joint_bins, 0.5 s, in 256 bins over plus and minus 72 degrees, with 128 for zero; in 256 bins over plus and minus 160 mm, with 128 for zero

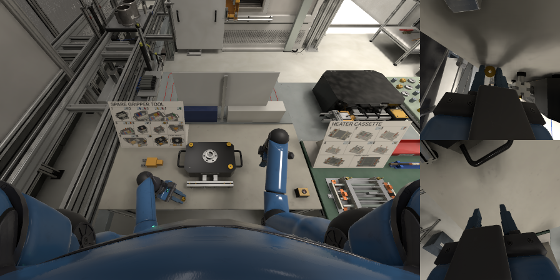R joints 10 4 104 0 -108 -85, 451 -279 139, 0 0 -100, 97 -25 0, 44. L joints 19 -9 83 36 -105 51, 285 150 20, -25 -69 -68, 94 -34 0, 25. Torso joints 845. Base. Head 0 58. Camera 99 0 906, 53 0 -85, 0 -100 0

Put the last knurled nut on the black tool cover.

128 128 128 128 128 128 119 125 124 140 125 127 134 32 128 128 128 128 128 128
